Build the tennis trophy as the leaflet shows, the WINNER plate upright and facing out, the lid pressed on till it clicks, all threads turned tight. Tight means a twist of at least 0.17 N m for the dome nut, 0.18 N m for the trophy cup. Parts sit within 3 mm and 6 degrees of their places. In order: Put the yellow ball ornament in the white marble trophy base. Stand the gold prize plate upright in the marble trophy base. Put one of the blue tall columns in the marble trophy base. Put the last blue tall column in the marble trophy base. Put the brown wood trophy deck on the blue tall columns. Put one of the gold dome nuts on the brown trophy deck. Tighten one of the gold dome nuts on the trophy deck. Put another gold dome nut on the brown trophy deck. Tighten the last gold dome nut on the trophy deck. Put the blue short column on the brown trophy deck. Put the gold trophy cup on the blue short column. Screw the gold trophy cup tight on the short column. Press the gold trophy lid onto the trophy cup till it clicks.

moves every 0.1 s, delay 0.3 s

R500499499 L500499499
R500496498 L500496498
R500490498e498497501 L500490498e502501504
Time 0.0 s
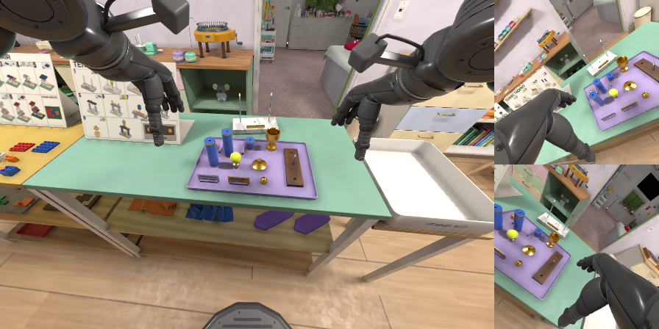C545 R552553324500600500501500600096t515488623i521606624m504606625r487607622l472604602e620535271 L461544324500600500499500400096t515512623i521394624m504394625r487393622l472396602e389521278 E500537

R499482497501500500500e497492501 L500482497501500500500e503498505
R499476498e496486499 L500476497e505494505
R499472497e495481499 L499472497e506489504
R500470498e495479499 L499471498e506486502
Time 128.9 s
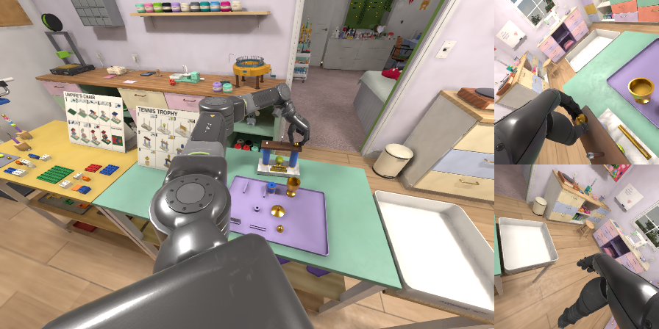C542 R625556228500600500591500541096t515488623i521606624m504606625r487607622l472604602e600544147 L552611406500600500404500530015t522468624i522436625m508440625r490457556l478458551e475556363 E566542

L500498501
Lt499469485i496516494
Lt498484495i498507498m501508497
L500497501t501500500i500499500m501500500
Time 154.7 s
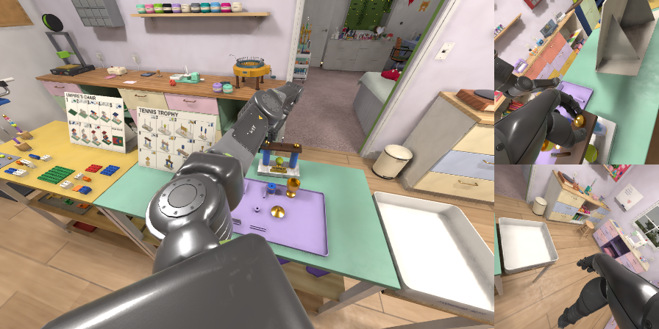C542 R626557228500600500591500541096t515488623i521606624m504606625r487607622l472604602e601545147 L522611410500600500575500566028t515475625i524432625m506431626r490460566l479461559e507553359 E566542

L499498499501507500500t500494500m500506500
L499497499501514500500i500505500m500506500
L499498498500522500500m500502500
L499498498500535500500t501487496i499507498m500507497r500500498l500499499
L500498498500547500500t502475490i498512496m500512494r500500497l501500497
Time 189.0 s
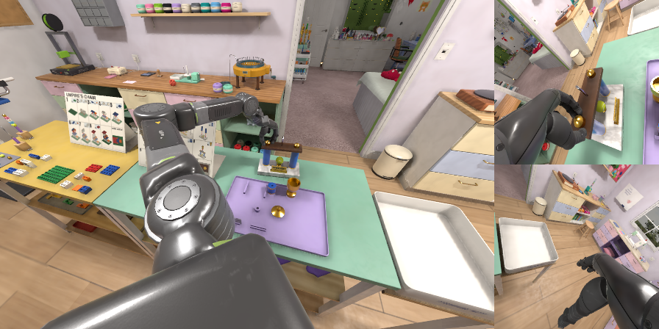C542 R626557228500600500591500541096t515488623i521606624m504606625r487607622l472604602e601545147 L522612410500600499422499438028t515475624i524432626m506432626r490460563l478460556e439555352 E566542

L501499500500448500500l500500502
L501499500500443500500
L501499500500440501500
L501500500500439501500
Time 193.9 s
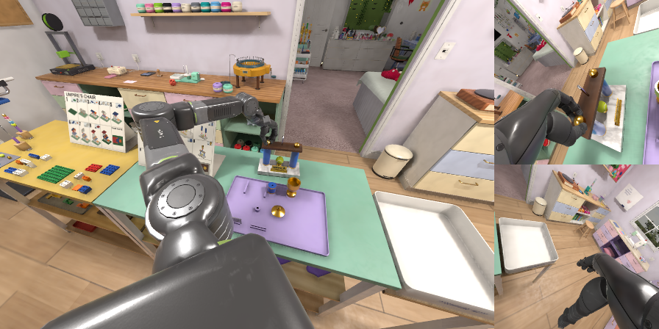C542 R626557228500600500591500541096t515488623i521606624m504606625r487607622l472604602e601545147 L521611410500600500414500448013t521466623i523438625m504439625r490457556l478458551e439555352 E566542

hold
Lt489467483i496516494
Lt494470486i496514495
L500498499t495486495i498506498m501507497
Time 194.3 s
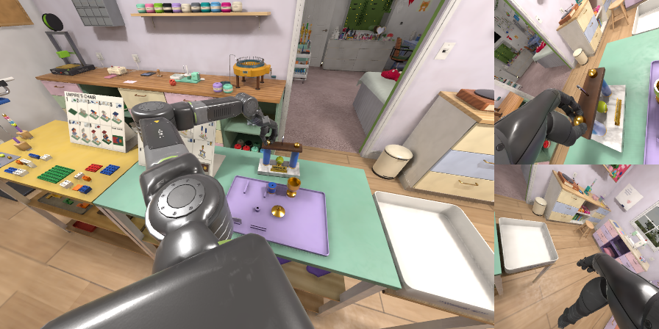C542 R626557228500600500591500541096t515488623i521606624m504606625r487607622l472604602e601545147 L521611410500600501416501446013t520467623i526440625m504439625r490457556l478458551e439555352 E566542

Lt500501500i501500500m500499500
L500497499i501499500
Lt499502500i500499500m500498500
L501497499t499502500i500499500m500498500
L501496499t499503500i500497500m500496500
Lt497508500i500492499m501491500r500502504l500502504
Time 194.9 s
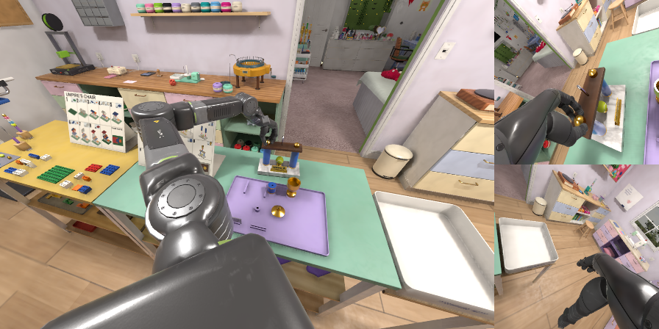C542 R626557228500600500591500541096t515488623i521606624m504606625r487607622l472604602e601544147 L521611410500600500415500447017t521469624i526437626m504438625r490457556l478458551e438555352 E566542

Lt495508500i498493500m502493500l500501503
Lt496505500m502496500r500502507l501502506
Lr500500504
Lm501500500r500500502l500500503
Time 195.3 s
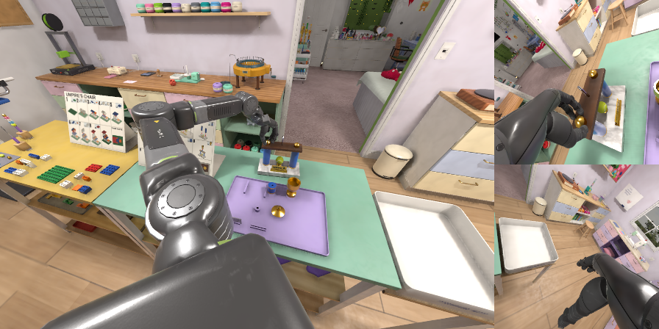C542 R626557228500600500591500541096t515488623i521606624m504606625r487607622l472604602e601545147 L521610410500600500415500447028t519474624i526432625m504431625r490458558l478459553e439554352 E566542

Lt499499500r500500502l500500502
Ll500500502
L501499499
Lr500500502
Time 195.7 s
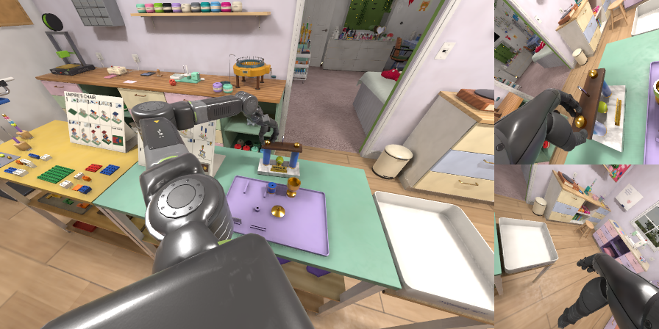C542 R626557228500600500591500541096t515488623i521606624m504606625r487607622l472604602e601545147 L521610410500600500415500447033t515477624i524429626m506429625r490459564l478461559e439555352 E566542

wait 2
L501489499500499500500t500505501i500496500m500496500r500501501
L501479496500498500500t500510501i500490500m500490500l500500501
L502475482500496500500t500511500i500490500m500490500
L503481466500494500500
L504495453500493500500
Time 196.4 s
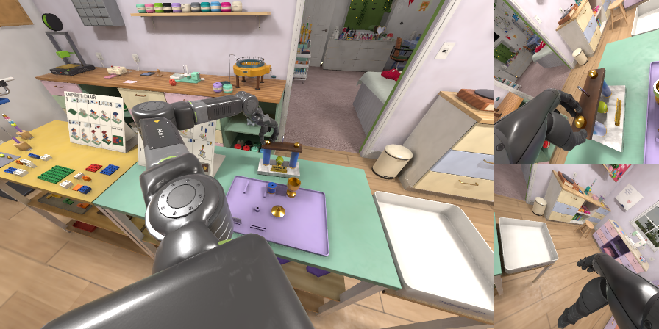C542 R626557228500600500591500541096t515488623i521606624m504606625r487607622l472604602e601545147 L522608410500600500416500446037t515479624i524427626m506427625r490460566l479461559e439554352 E566542

L505508447500492501500t500501500e483501489
L505519445500492501500e486503491
L506525447499491500500
L505533453499491500500
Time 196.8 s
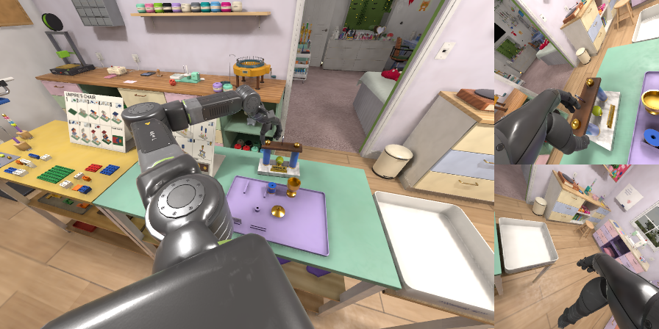C542 R626557228500600500591500541096t515488623i521606624m504606625r487607622l472604602e601545147 L523604397500600500420500440055t515488624i524419626m506419625r490460566l478461560e432554348 E566542

L505540460499492500500
L504547470499492500500
L503548481499492500500
L502540490500494500500
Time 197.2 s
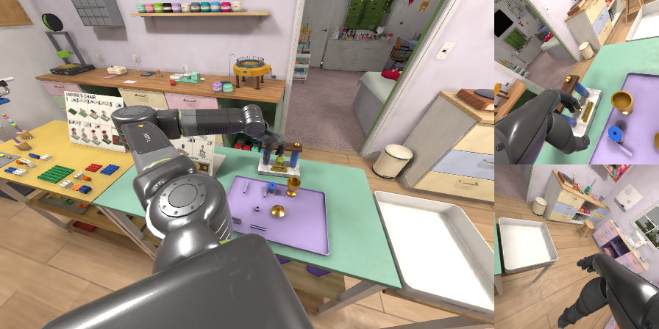C542 R625556228500600500591500541096t515488623i521606624m504606625r487607622l472604602e601544148 L524614378500600500428500431055t515488624i524419626m506418625r490460566l478461560e430554346 E566542

L501529495500496500500
L500514498
hold
L500500499
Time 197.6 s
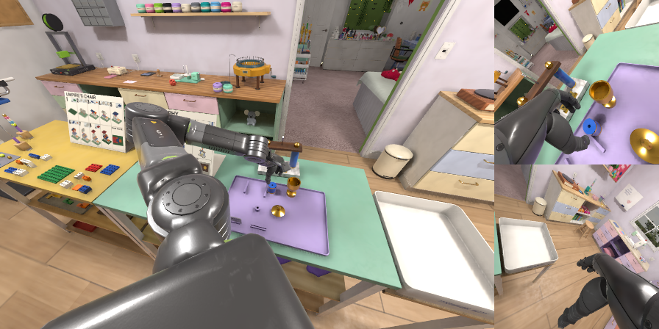C542 R625556228500600500591500541096t515488623i521606624m504606625r487607622l472604602e601544148 L525631371500600500435499424055t515488624i524419626m506418625r490460566l478461560e436554350 E566542

hold
hold
hold
hold
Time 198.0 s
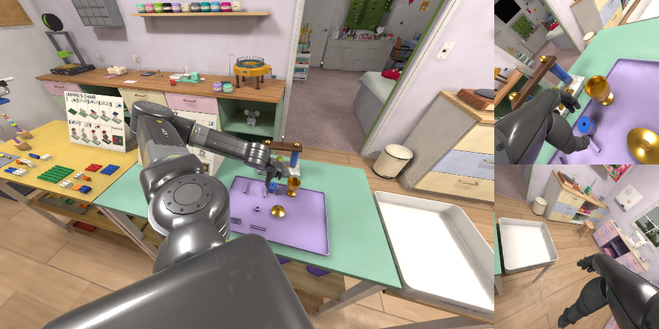C542 R625556228500600500591500541096t515488623i521606624m504606625r487607622l472604602e601544148 L525634371500600499435499424055t515488624i524419626m506418625r490460566l478461560e437554351 E566542

hold
L500510499t500494500i500505500m500505500
L500520499
L500522499i500505500m500505500
L501515500t500496500i500506500m500505500
L500507500t500496500i500506500m500505500
